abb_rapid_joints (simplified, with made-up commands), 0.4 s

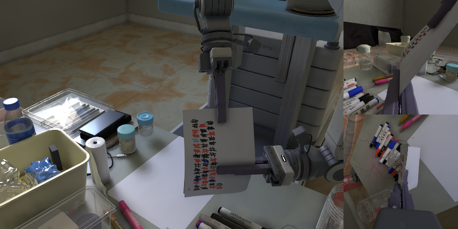R joints -40 43 120 0 -18 90, 673 140 215, 44 37 -82, -63 -52 -57, 2. L joints 32 92 94 97 91 1, 716 173 124, 64 -77 0, -77 -63 12, 2. Torso joints 494. Camera 1172 375 561, -69 -50 -53, -59 81 0
T_ROB_R: MoveAbsJ [-39.5,42.6,119.9,-0.4,-17.6,90.4], v10, fine, tool0;
T_ROB_R: g_MoveTo 1.8;
T_ROB_L: MoveAbsJ [32.0,91.8,94.3,97.5,90.8,1.0], v10, fine, tool0;
T_ROB_L: g_MoveTo 1.9;
Set_torso [493.7];

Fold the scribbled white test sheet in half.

T_ROB_R: MoveAbsJ [-39.5,42.5,120.0,-0.6,-17.6,90.7], v10, fine, tool0;
T_ROB_R: g_MoveTo 0.0;
T_ROB_L: MoveAbsJ [31.9,92.0,95.1,97.5,91.2,20.3], v20, fine, tool0;
T_ROB_L: g_MoveTo 0.0;
